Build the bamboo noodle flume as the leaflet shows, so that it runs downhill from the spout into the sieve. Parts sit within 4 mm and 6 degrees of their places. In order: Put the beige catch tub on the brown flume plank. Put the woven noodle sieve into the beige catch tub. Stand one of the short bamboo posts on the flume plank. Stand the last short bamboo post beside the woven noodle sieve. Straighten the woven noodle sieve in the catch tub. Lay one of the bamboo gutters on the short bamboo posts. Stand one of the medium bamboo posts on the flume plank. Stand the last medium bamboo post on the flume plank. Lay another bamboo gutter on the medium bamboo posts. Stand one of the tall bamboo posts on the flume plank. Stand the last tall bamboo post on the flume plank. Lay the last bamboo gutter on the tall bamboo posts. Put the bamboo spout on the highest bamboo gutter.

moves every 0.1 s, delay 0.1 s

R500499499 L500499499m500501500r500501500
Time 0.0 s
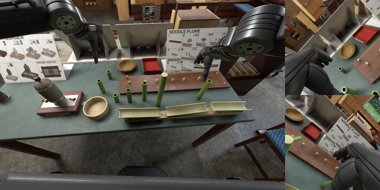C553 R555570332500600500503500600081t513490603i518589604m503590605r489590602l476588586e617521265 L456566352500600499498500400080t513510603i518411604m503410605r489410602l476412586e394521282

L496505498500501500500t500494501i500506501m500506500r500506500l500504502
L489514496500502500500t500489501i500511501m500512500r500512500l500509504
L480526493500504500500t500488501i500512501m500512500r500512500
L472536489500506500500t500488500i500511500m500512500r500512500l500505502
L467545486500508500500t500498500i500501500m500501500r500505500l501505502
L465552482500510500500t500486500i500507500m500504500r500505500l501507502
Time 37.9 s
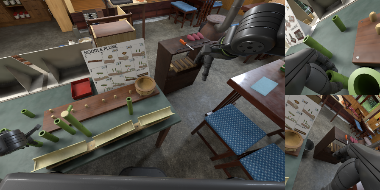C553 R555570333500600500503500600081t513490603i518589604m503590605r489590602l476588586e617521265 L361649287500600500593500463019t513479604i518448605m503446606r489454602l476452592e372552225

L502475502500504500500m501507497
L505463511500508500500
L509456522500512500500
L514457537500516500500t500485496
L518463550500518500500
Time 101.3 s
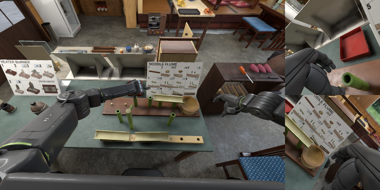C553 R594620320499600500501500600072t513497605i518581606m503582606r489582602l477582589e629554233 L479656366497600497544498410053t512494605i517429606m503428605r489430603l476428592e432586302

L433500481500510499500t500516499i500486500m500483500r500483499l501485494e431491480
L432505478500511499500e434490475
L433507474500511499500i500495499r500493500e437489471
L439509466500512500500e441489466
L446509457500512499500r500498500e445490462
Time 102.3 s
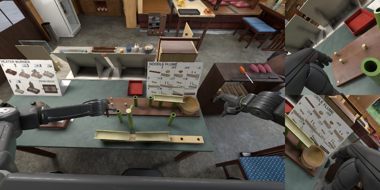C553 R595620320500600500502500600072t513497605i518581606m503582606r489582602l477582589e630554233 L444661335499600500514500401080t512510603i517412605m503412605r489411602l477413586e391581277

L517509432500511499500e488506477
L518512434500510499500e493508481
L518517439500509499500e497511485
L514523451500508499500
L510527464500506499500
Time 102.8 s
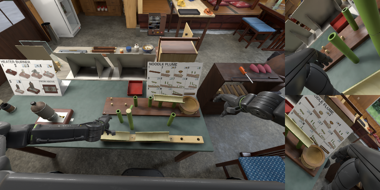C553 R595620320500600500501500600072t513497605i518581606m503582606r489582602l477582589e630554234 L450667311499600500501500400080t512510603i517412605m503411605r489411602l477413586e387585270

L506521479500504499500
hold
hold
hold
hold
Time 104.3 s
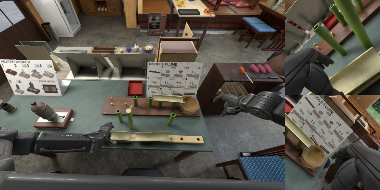C553 R595620320500600500502500600072t513497605i518581606m503582606r489582602l477582589e630554234 L452675306500600500498500400071t513501604i517420607m503415605r489417602l477415588e389589268

L500523499t500495500m500505500r500506500l500504502
L500519499t500495500r500506500
L500512499t500494500m500505500r500506500l500503501
Lt500495500m500505500r500506500l500504502
Lt500495500i501492498m500505500r500505500
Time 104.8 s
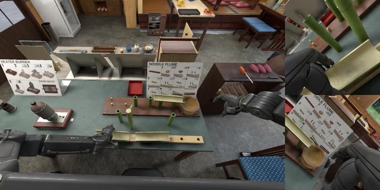C553 R595620320500600500502500600072t513497605i518581606m503582606r489582602l477582589e630554234 L452682305500600500498500400060t513494604i517421607m503422605r489426602l477421590e392593268

Lt500496500m500505500r500505500l500505502
Lt500496500m500505500r500505500l500508501
Lt500501500m500505500r500500501l500506501
Lm500505500r500499500l500504500
Lm500505500l500498500
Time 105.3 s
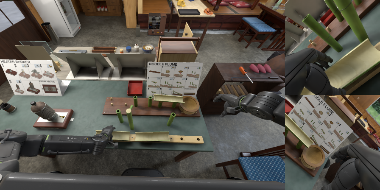C553 R595620320500600500502500600072t513497605i518581606m503582606r489582602l477582589e630554234 L452682305500600500498500400059t513493604i518413605m503429606r489428603l477429592e392593268

Lt500491500i499504501m500501500r500498500l500495499
Lt501481498i499508502m500502499
Lt502475496i499512503m500505499r500499500
Lt501480496m500509498r500503500l500499500
L499498500t502481497i500508501m500513498l500503501
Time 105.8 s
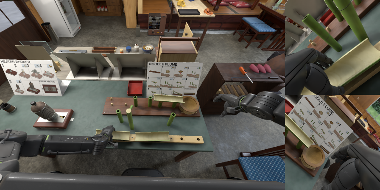C553 R595620320500600500502500600072t513497605i518581606m503582606r489582602l477582589e630554234 L452682305500600500498500400049t513486604i517422607m503426606r489425602l477424591e392593268

L499488500m501514498
L499475500i500505500r501505500l500502501e492487502
L499458500t501480496i500502500e486478502
L499445500m500512498
L498435501
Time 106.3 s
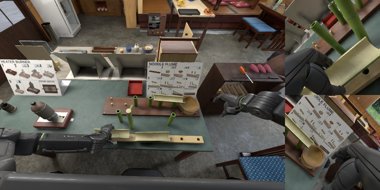C553 R595620320500600500502500600072t513497605i518581606m503582606r489582602l477582589e630554234 L452672306500600500498500400048t515487605i517424607m503428606r490427602l477426592e388588268

L497429502
L494427507
L491428511t498480496l500499500e481460494
L485432520
L479438529
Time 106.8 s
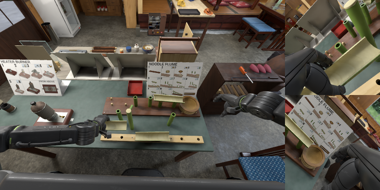C553 R595620320500600500502500600072t513497605i518581606m503582606r489582602l477582589e630554234 L449644310500600500498500400048t514487605i517424607m503428606r490427602l477426592e380573266

L471452540500501500500
L467466550
L473480559t497481496
L486489565
L508495564e521505541
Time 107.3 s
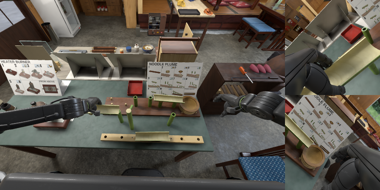C553 R595620320500600500502500600072t513497605i518581606m503582606r489582602l477582589e630554234 L439632329500600500497500400048t514487604i517424607m503428606r490427602l477426592e378565266

L530497559
L548498550501500501500
L560498542
L566499534
L570499530e555513550
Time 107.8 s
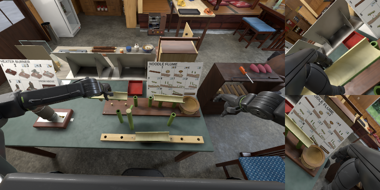C553 R595620320500600500502500600072t513497605i518581606m503582606r489582602l477582589e630554233 L455631349499600499497499400048t513487604i517424607m503428606r490427602l477426592e392569285

L571499527
L572500525
L572504524
L571509523e568512531
L567518521501501500500e568514524
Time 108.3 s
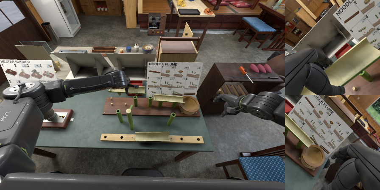C553 R595620320500600500502500600072t513497605i518581606m503582606r489582602l477582589e630554233 L483632360499600499497499400048t513487604i517424607m503428606r490427602l477426592e416574301

L560527519e566516517
L546535513t497481496i501503501r500504500e555519508
L530537508501500500500
L516529503
hold
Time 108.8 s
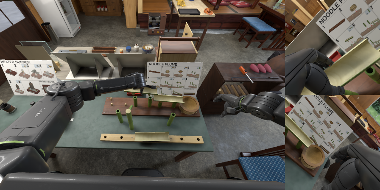C553 R594620320500600500502500600072t513497605i518581606m503582606r489582602l477582589e629554233 L499644366499600499497499400049t512487604i518423608m503428606r489427602l477426592e435580305

hold
hold
hold
hold
hold
hold
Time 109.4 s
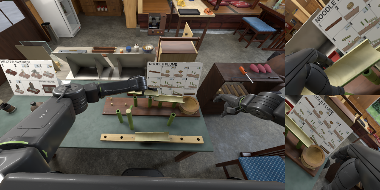C553 R595620320500600500502500600072t513497605i518581606m503582606r489582602l477582589e630554233 L500646366499600500497500400049t512487604i518423608m503428606r489427602l477426592e437582305

L499499498501500499500
L499499497502500497500
L500500496503500496500
L499502497
L499504497
L499505498t500480496
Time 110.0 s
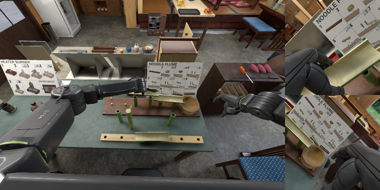C553 R595620320500600500501500600072t513497605i518581606m503582606r489582602l477582589e630554233 L501647366502600503497503400049t512487604i518423608m503428606r489427602l477426592e435583304

L499506499500500500500
L499507499
L499507499
L499507499
L499507499
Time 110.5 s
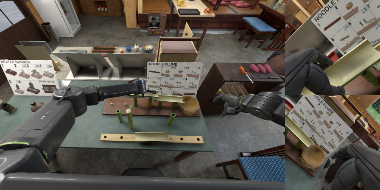C553 R595620320500600500502500600072t513497605i518581606m503582606r489582602l477582589e630554233 L501650366502600502497502400049t512487604i518423608m503428606r489427602l477426592e436584304

L499507499
L499507498
L499507498
L499507499
L499506499
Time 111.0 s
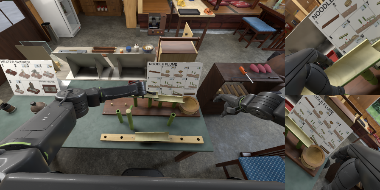C553 R595620320500600500502500600072t513497605i518581606m503582606r489582602l477582589e630554233 L501653366502600502497502400049t512487604i518423608m503428606r489427602l477426592e437586303

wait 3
Lt500488498i500502500m501508499r500502500
L499499499t500498500i500501500m500501500r500501500
Lt500501500i500499500m500499500r500499500l500499500
L499497499t500501500i500498500m500498500r500498500l500498499
L499489499t500501500m500497500r500497500l500497499
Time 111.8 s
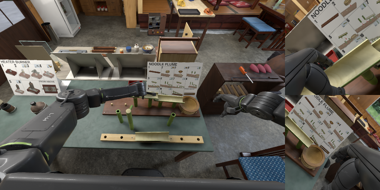C553 R595620320500600500502500600072t513497605i518581606m503582606r489582602l477582589e630554233 L501654366502600503497503400052t512490605i518423608m503427606r489426603l477425592e437586303

L501479498500501500500t500502500m500497500r500497500l500497499e495489505
L509473491500505500500t500510500i500496499m500492500r500493500l500494498e495486506
L520472482500511500500t500514499i500492498m500493499e499486507
L532481473499516501500t500511500i500491498m500496500
L541491466499520501500t500505500i500491498m500499500l500498499
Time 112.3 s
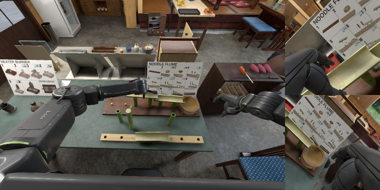C553 R595620320500600500502500600072t513497605i518581606m503582606r489582602l477582589e630554233 L505646363502600503490503400070t512501604i518419607m503418605r489419603l477419590e436582305

L545500464499522501500
L546505463499523500500i500497499
L545507464499523500500e521502501
L544507464499523500500i500499500
L543507465500523501500i500502501
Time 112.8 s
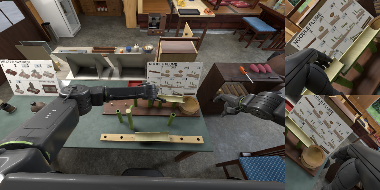C553 R595620320500600500502500600072t513497605i518581606m503582606r489582602l477582589e629554233 L522646350501600501462501408076t512504605i518412605m503418606r489418603l477419589e443583305

L544507464500523501500i500504501
L546508463500523501500i500504501
L546508463500521500500i500503500
L542507466500518500500i500501499
L535506470500515500500i500499499
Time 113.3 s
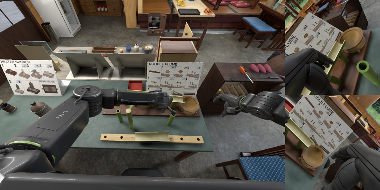C553 R594620320500600500502500600072t513497605i518581606m503582606r489582602l477582589e629554233 L542650335500600500434500425071t512504605i517421607m503418606r489418603l477419589e454585304

L523503479500510500500i500497498
L512501488i500497498
L504500495i500496498
Li500496498
Li500496498
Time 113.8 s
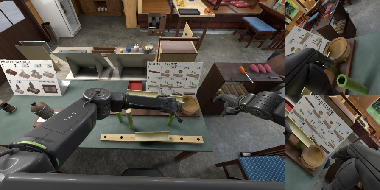C553 R594620320500600500501500600072t513497605i518581606m503582606r489582602l477582589e629554233 L548651330500600500428500431071t512504605i517422607m503418606r489418603l477419589e459586303

Li501497498
L499500499t500497500i501494498m500502499r500502500l500503501
L499506499t500495500i500496498m500504499r500504500l500505502e502510494
L500513498i500496498m500504500l500505502e502518489
L499520498t500496500i500497498m500505500r500504500l499505501e504525485
L499525498t500496500i500497498m500505500r500504500l499505500e505526483
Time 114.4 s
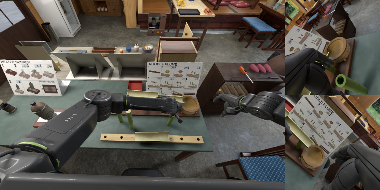C553 R594620320500600500502500600072t513497605i518581606m503582606r489582602l477582589e629554233 L548654330500600500427500431065t512499605i517421607m503422605r489422603l477425592e459590301

L499524499t500496500i500496498m500505500r500504500e505524483
L499521499t500496500i500492498m500505500r500504500l500503500e505519485
L499514499t500496500m500505500r500504500l500505500
Lt500496500m500505500r500504500l500505500
Lt500496500m500505500r500505500l500504500
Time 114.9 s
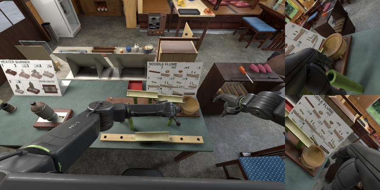C553 R594620320500600500502500600072t513497605i518581606m503582606r489582602l477582589e629554233 L548662330500600500427500431058t512493605i517414605m503430605r489428603l477433592e461597296

Lt500496500m500505500r500505500l500505500
Lt500496500m500505500r500505500l500505500
L499499498t500496500m500505500r500505500l500504500
Lt500496500m500505500r500505500l500505500
Lt500496500m500505500r500506500l500505500
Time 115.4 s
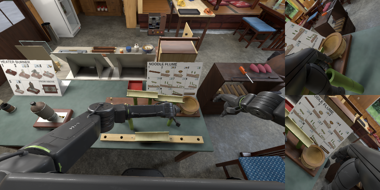C553 R594620320500600500501500600072t513497605i518581606m503582606r489582602l477582589e629554233 L548662330500600500427500431049t512488605i517413605m503437605r489435603l477440592e461597296

Lt500496500m500505500r500506500l500505500
Lt500496500m500505500r500506500l500505500
Lt500496500m500505500r500506500l500505500
Lt500496500m500505500r500506500l500505500
Lt500496500m500505500r500506500l500505500
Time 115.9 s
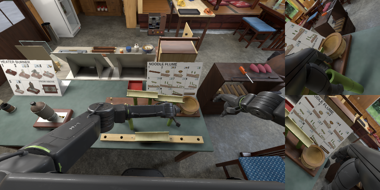C553 R594620320500600500502500600072t513497605i518581606m503582606r489582602l477582589e629554233 L548662330500600500427500431040t513482605i517413605m503445605r489444603l477448592e461597296

Lt500498499i500501500m500501499r500493500l499494501
Lt501492498i500504501m500501499r500487500l500483500
Lt501488497i500506502m500502499
Lt500488497m501504498
Li500505501m501507498r500499499l500498499
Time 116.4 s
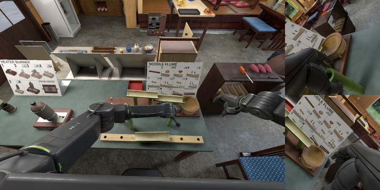C553 R594620320500600500502500600072t513497605i518581606m503582606r489582602l477582589e629554233 L548662330500600500427500431033t514477604i517418606m503444606r489435603l477435592e461597296

Lt499495499i500504501m501508498
Lt501495499i500504501m500503500r500502500l500501500
Lt501495499i500503500m500501500l500501500
Lt500506503i500495498m499501502r500504500l500505500
Lt499506503i500494497m500502501r500505500l500505500
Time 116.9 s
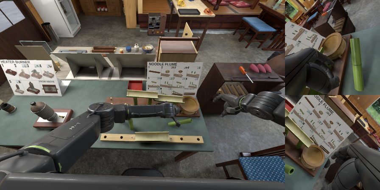C553 R594620320500600500502500600072t513497605i518581606m503582606r489582602l477582589e629554233 L548662330500600500427500431017t514467602i517423607m504452604r489437602l477436592e461597296

Lt499505503i500497498m500503501r500505500l500505500
Lt500500501i500502499m500505500r500505500l500505500
Lt500497500i500506500m500505500r500505500l500505500
Lt500496500i500506500r500505500l500505500
Lt500496500i500506500r500505500l500505500
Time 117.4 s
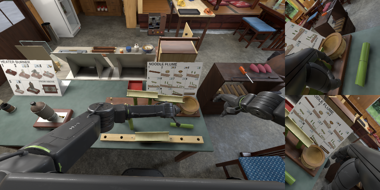C553 R594620320500600500502500600072t513497605i518581606m503582606r489582602l477582589e629554233 L548662330500600500427500431018t513471604i517423605m503457605r489444602l477443592e461597296

Lt500497500i500506500r500505500l500505500
Lt500496500i500506500r500505500l500505500
Lt500496500i500506500r500505500l500505500
Lt500496500i500505500r500506500l500505500
Li500505500r500506500l500505500
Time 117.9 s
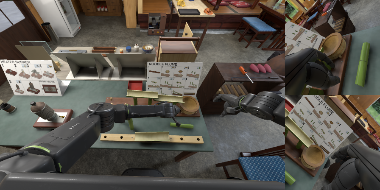C553 R594620320500600500502500600072t513497605i518581606m503582606r489582602l477582589e629554233 L548662330500600500427500431007t513465605i517433605m504458605r489452602l477451592e461597296

Li500505500r500505500l500505500
Li500505500
Li501504500 B500496496
Li501504500 B500500500
Li500504500
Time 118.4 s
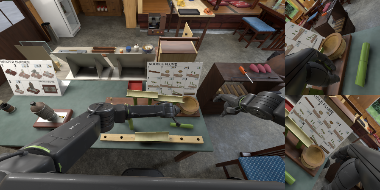C553 R595620320500600500502500600072t513497605i518581606m503582606r489582602l477582589e630554234 L549662330500600500427500431003t513464605i518440605m504458605r489458602l477456592e461597295

Li500504500
Li500504500
Li500504500
Li500504500
Li500504500
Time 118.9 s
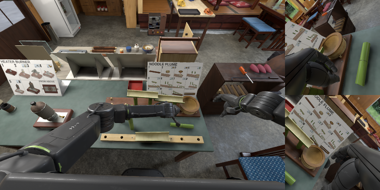C553 R595620320500600500502500600072t513497605i518581606m503582606r489582602l477582589e630554233 L549662330500600500427500431000t513464605i518446605m504458605r489458602l477456592e461597296

Li500504500
Li500505500
Li500505500
Li500505500
Li500505500
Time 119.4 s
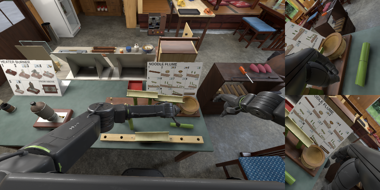C553 R594620320500600500501500600072t513497605i518581606m503582606r489582602l477582589e629554233 L548662330500600500427500431000t513464605i518452605m504458605r489458602l477456592e461597296

Li500505500
Lt500494498i500502499m500502499
Lt501489496i499504498m500503499
Lt501487495i499505497m500503498
Lt500495498i500502499m500501499 B500497497
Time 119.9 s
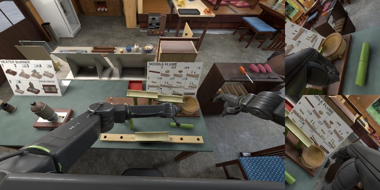C553 R594620320500600500502500600072t513497605i518581606m503582606r489582602l477582589e629554233 L548662330500600500427500431000t513462604i518455605m503458605r489458602l477456592e461597296

B499490490
Lm500501500 B498480481
B496470472
B495462464
B494456457
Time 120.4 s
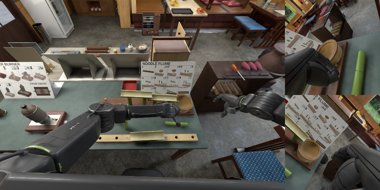C553 R595620320500600500502500600072t513497605i518581606m503582606r489582602l477582589e631554233 L549662329500600500427500431000t513462604i518454605m503458605r489458602l477456592e462597295

B494451452
B493447449
B492445448
B492445448
B492447449
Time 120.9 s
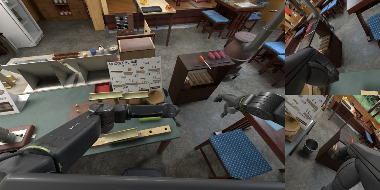C553 R595620320500600500502500600072t513497605i518581606m503582606r489582602l477582589e633554230 L549662329500600500427500431000t513462604i518454605m503458605r489458602l477456592e465597295

B493450452
B494455457
B495462464
B496470471
B498479480
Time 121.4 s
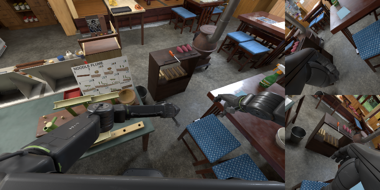C553 R593620320499600500501500600072t513497605i518581606m503582606r489582602l477582589e629554232 L547662330500600500428500431000t513462604i518454605m503458605r489458602l477456592e461597296

B499489489
hold
hold
hold
hold
